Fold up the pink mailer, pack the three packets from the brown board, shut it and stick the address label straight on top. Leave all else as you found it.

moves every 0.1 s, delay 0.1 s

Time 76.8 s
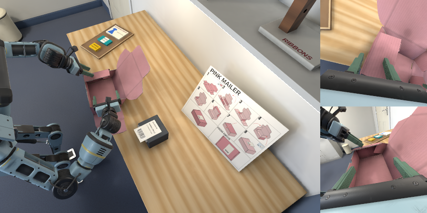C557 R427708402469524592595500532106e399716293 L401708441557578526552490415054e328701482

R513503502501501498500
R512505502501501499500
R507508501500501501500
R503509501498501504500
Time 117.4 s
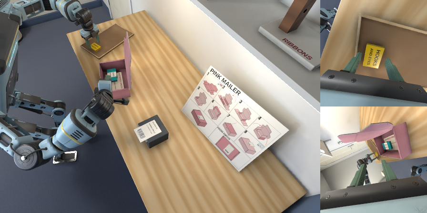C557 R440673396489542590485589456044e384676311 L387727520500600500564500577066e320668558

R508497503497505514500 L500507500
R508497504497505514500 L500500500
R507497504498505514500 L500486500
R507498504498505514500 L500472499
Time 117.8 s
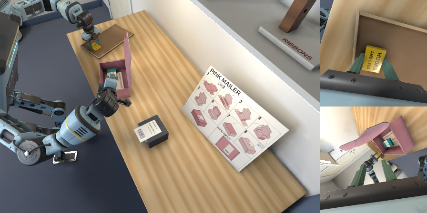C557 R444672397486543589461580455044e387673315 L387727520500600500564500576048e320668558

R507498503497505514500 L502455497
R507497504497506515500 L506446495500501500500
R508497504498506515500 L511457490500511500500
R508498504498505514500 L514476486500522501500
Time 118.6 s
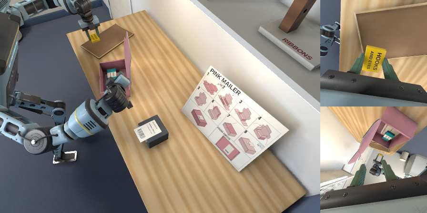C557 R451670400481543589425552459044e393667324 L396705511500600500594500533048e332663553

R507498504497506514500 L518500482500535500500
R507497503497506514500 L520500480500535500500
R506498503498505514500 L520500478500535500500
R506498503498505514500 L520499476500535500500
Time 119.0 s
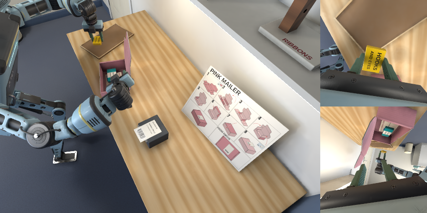C557 R453669401480542588414535464044e395665328 L403705504500600500599500488048e342663547

R506498503497505514500 L519499474500535500500
R505499503497505515500 L518500471500535500500
R505499503498506515500 L518500462500534500500
R505499503498506514500 L520500452500531500500
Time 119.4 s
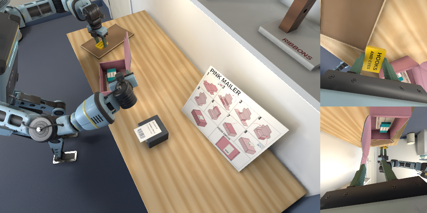C557 R456668403477541588406514470044e397662332 L411705492500600500580500440048e353663538

R505498503497505514500 L520500443500528500500
R505498503497505514500 L518500438500525499500
R506498505498505512500 L517500437500524499500
R507498507498504510500 L517500437499523500500
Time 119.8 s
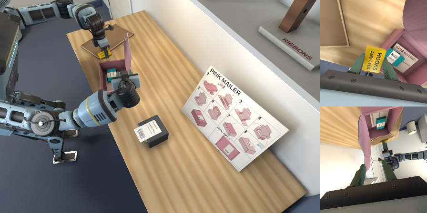C557 R458667404476539589403491478044e398660337 L419705464500600501545500411048e367662519

R509497512499502506500 L517500438499521500500
R510497517 L518501438500518499500
R508499521 L520503440500511499500
R505500521 L520504443
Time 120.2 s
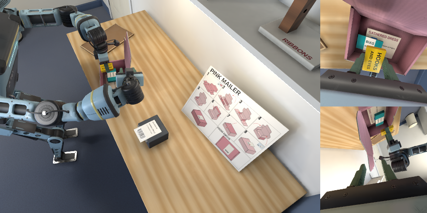C557 R462666410475538589403485480044e400655349 L426705440500600500522500402048e376660494

R503500513 L513503465
L505501488
L501500501
L500500501
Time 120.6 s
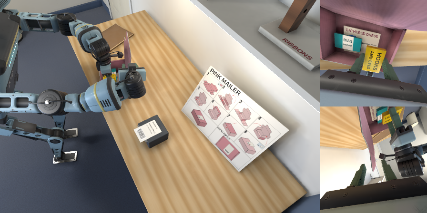C557 R463666415476539589403486480044e401653353 L430706428500600500521500402048e377659484

hold
hold
hold
R501500499
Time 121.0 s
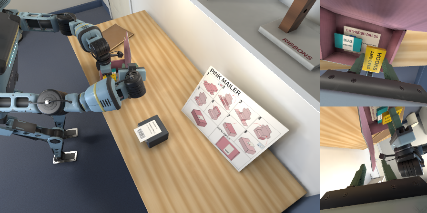C557 R463666414476539589403486480044e401653353 L430706428500600500521500402048e377659484

hold
hold
hold
L511507500500501500500
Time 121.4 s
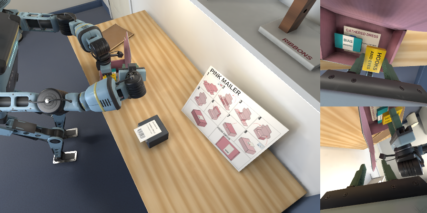C557 R463666414476539589403486480044e401653354 L430706428500600500521500402048e377659484

L520515500500502500500
R500500500 L516524499
L506531500
L501535500
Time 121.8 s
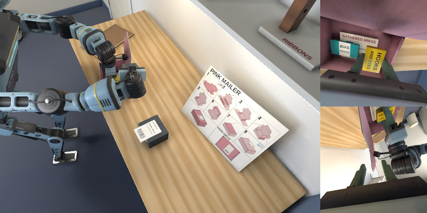C557 R463666414476539589403486480044e401653353 L436716428500600500519500402048e377662477

R500500501 L500534500
R500500506499501502500 L500526500
R499500512499501504500 L500517501500500500516
R497500521 L500508500
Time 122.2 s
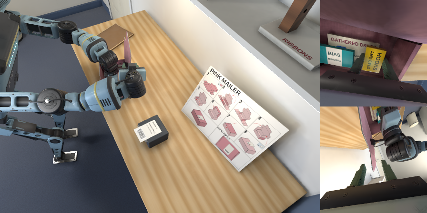C557 R463666417475539589403483481044e401652356 L436727428500600500519500402050e376668476

R496500525500500502500 L500503500501500498500
R496500519 L501500500503500490500
R498500510 L501499501504500482500
R499500506 L500498500504500477500
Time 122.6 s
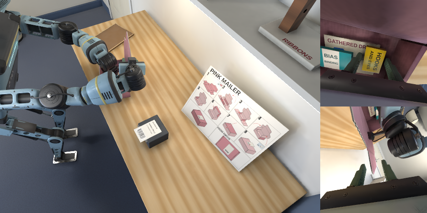C557 R462666424475538589404481481044e401653359 L436728428510600503519501402064e376669482

R499500506 L500499500504500478500
L499503500502500487500
R500500501500500500460 L500507500
R500500500500500500460
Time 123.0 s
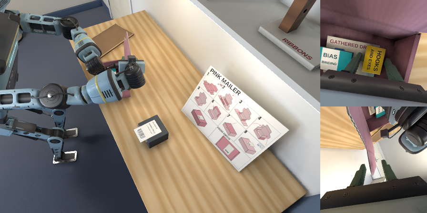C557 R461666426475538589404481481037e401653360 L436728428534594507520500402064e375669489

R500500500500500500463
L500505499
hold
hold
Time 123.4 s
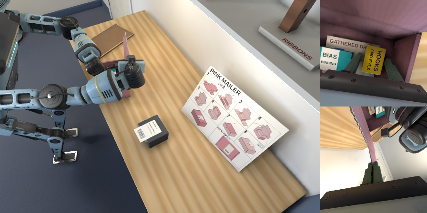C557 R461666426475538589404481481002e401653359 L436728428534594507520500402064e375669488

R501501499500501499500
R497501499501501494500
R493500498502500490500
R491500497503500488500
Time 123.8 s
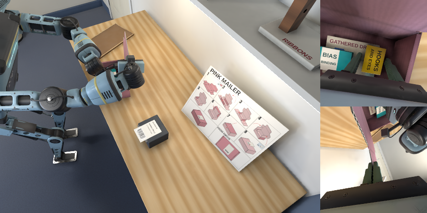C557 R459666426478539589403489480002e400658351 L436728428534594508520501402064e375669488

R491501497503500487500
R491501497503501487500
R491501497503501487500
R491501497503500487500
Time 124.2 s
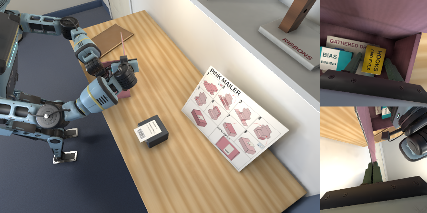C557 R455666425485539591402508481002e398664339 L436728428534594507520501402064e375669488

R491500497503500487500
R490502497504500479500
R488504497507500467500
R487507496509500458500
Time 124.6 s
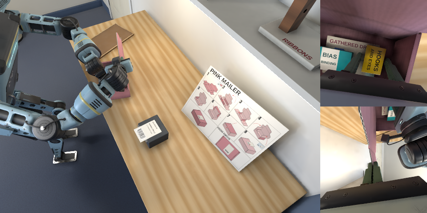C557 R450667424497536593410539482002e394670328 L436728428534594507520501402064e375669488

R487510496510500454500
R489512496510500453500 L500505500
R491514497510500453500
R494516498509500454500
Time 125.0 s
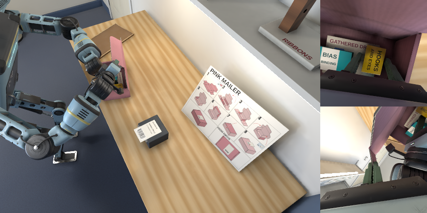C557 R445671423515521597447584489002e384685318 L436728428534594507519500402064e375669488

R496517499509500455500e472559517
R499517499508500458500e471564534
R502517500507501461500e475553538
R505516501507501463500
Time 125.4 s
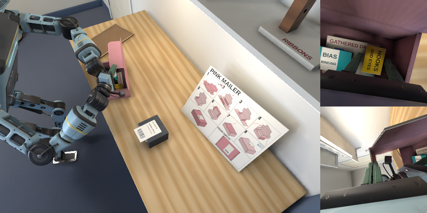C557 R443677422520497598509600502002e373708329 L436728428534594507519500402064e375669488

R507516501507501464500
R507515502506502467500
R506512502505502474500
R505509502503502483500
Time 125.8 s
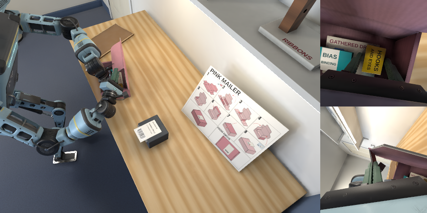C557 R445682423512477597557581512002e370716342 L436728428534594507519500402064e375669488

R504506502501502492500
hold
R502504501
hold
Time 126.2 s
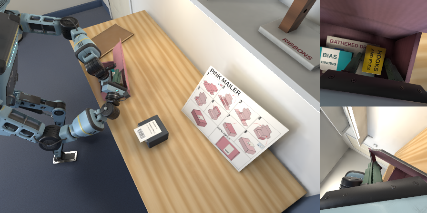C557 R446683423509474596566574514002e371716344 L436728428534594507519500402064e375669488

R501501501498502508500
R498494500495501525500e503486460
R495489499493501538500e512465434
R494487499492500541500e519449435
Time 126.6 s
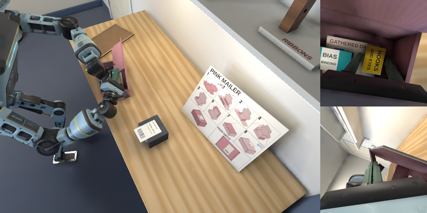C557 R444680423519486597532594507002e372709330 L436728428534594507519500402064e375669488

R496487499492499539500
R498486499492498538500 L498498500
R501486500492498539500 L494483499
R503485500493499539528 L491469498
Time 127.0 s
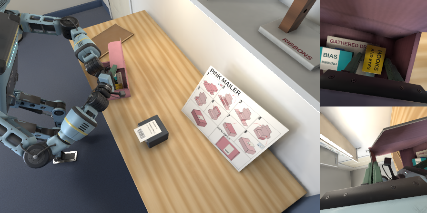C557 R444674423519510598475597495003e381686314 L434723427534594507519500402064e375668489

R503488500494500533500 L489464497
R503491500496500524500 L488466497
R503495498497499514500 L489468497
R503497495498499507500 L488469500500499501480
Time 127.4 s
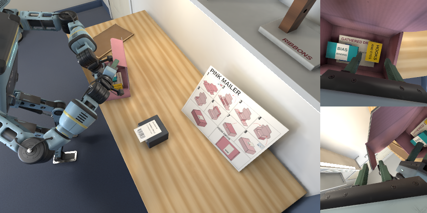C557 R445671422514521597446584489030e386674314 L429709426534594506519500402064e376660492

R503499488499500503500 L484470518496490503500
R504500479500500501514 L480471539492480505500
R506500472 L478472551490475507500
R507500469499499499500 L478472553489473508500
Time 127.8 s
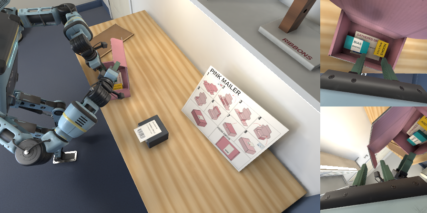C557 R447670412514522597445583489044e384674310 L421696443525597504547491412044e373656506

R506500476496491490500 L481473551489472508500
R505500487493481481500 L485475547489472508500
R505500494491476476500 L489476544488470508500e480488536
R505499495490475475500 L492476542487469508500e479487534
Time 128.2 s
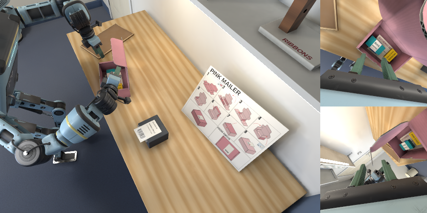C557 R450670406495530595476592469044e387673315 L415685463514599495580486442044e365653524

R503499494490474474500 L493476539487469508500
R503499493490474474500 L496477537487469509500
R504499493490475475500 L504479534488469508500
R504500494490475475500 L514482531489471508500
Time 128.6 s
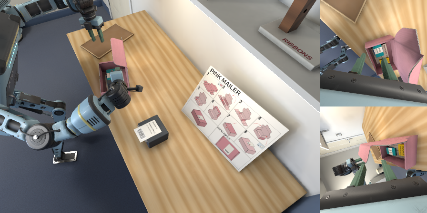C557 R451670403477546586519589457044e395664328 L415677476508598483597489480044e357651534

R504500495490475475500 L532487524489474507500
R504501495490476475500 L549491517491477506500
R504501495491478477500 L552499510494483504500
R504501496492481480500 L547506505496488502500
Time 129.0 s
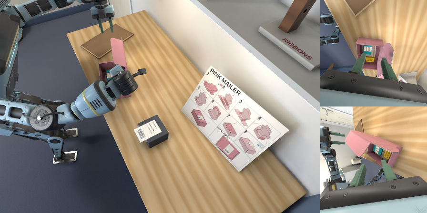C557 R453670401470566569562568461044e399653340 L432673484506596472599498515044e362648528

R503501498492481481500 L542508503497492501500
R505502498492479479500 L526506501499496500500
R507504499491476476500
R508506502490475475500 L501501500501500499500
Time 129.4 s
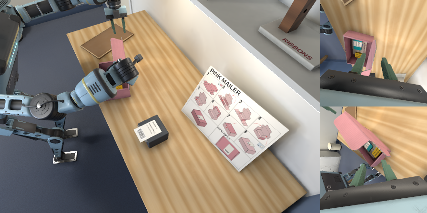C557 R455671400476584548592536483044e400647346 L443675485507595470597500523044e368646518

R509508505490475474500 L500500500
R510510507491475474500
R509510506491477477500
R505506504494486485500
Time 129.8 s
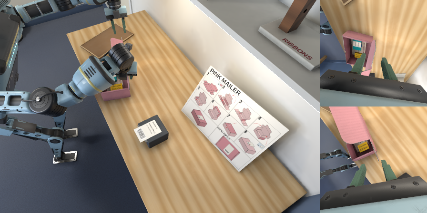C557 R459675403494595531599502514044e400645348 L443675485507595470597500523044e368646518

R502501502498495494500
hold
hold
hold
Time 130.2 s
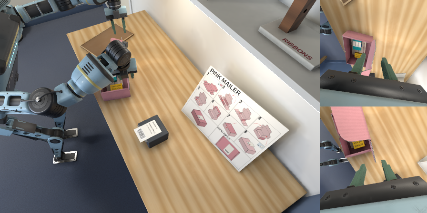C557 R459675403495595530599500516044e400645347 L443675485507595470597500523044e368646518

hold
R499500501
hold
R500501501
hold
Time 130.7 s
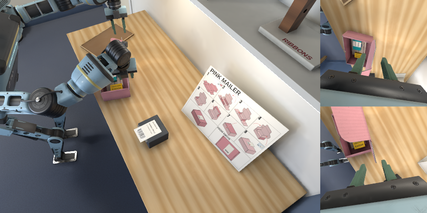C557 R459675403495595530599500516044e400645347 L443675485507595470597500523044e368646518

hold
hold
R498509502500497502500 L501510498499502502500
R497519504500495504500 L501520496499504504500
R497526507499496503500 L501526494500504503500
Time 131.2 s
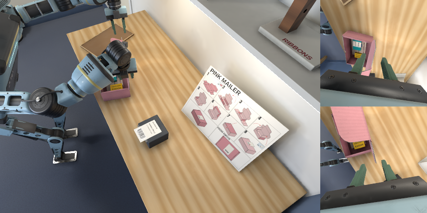C557 R458678404493595530598502519044e400647349 L443678484505595469598502521044e369648516

R498525507499498501460 L501524493500502501460
R498515505500499500460 L500515495500500500460
R499505501501500500460 L500505498500500500465
hold
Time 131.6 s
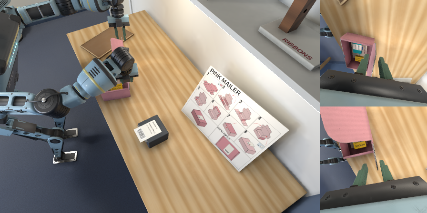C557 R458686406490595530598503521012e400651349 L444686482502595469598504518007e369651516

hold
hold
R499500501500502499500 L499500500500498499500
R494499500500513498500 L494500498500487498500
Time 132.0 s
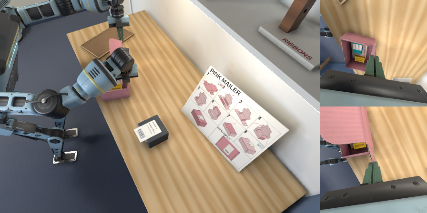C557 R458686406490595530598504520002e400651349 L444686482503595469598503519002e369651516

R488499500500525497500 L489500496501475498500
R484499500501532497500 L485500494501468497500
R482500502502535497500 L485501492500465497500
R482500504502538497500 L485502490500463497500
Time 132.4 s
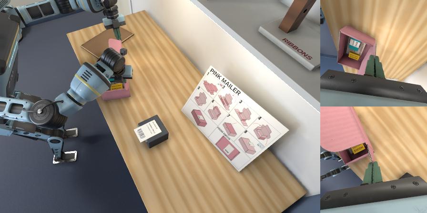C557 R451686406508595530597499477002e398654334 L438685480520595475581498559002e362655529

R482501506503538497500 L486502488499462497500
R485500508503538498500 L489502487499462498500
R487500510503538500500 L492502486499463499500
R490500512503538501500 L495501486498463500500
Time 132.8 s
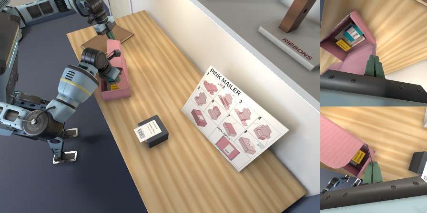C557 R445687409526594523574497433002e397654331 L434686475533593487544496590002e360656531

R492500513503538501500e505493518 L497501486498462500500
R494500514503538501500 L499501486498462500500
R496500514503538501500 L501501486498462500500
R492503509504529495500 L496505489499472494500
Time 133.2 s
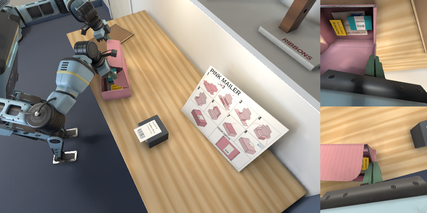C557 R442687414535593509526499403002e399652340 L432686469536593504490499599002e365654523

R484507503505513485500 L488509494502485485500
R479513496505503477500 L480514496505495477500
R477518495505500473500 L477519497506499473500
R478521495505500473500 L478523498506500472500e487519515
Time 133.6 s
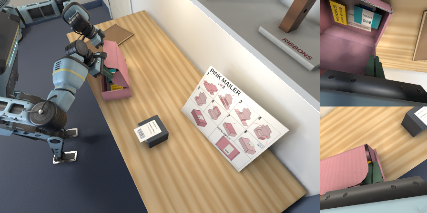C557 R436691415558581507509502400002e398657334 L427690466557581514472503596002e362660528

R480524495505499473500 L481526499506501473500
R486519496504498478500 L486521500506502478500
R492512498502498486500e497511496 L491515501505502486500
R496507499501498492500e501492500 L495509501504501492500e501494501
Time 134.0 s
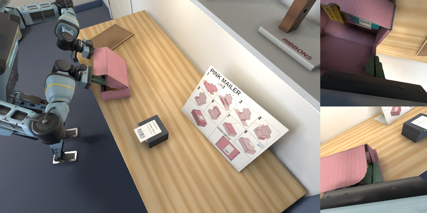C557 R428700413584553513513504401002e396666331 L419699465583553517477505597002e358667531

R495506500500498493500e506472506 L496509499503502493500e507473497
R495507500500498493520e508452516 L497508499503502493500e514453489
R497505499500498496500e506453517 L498506501503501495500e512456488
R499502499499499499500e502475508 L499503502e506477494
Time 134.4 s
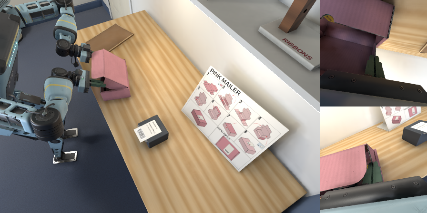C557 R427702413589544515515503401010e398650336 L418702465588544517479504598002e362652528

Re501494501 L500501502
hold
R489495497499499503500
R472487491499500508518e497487491
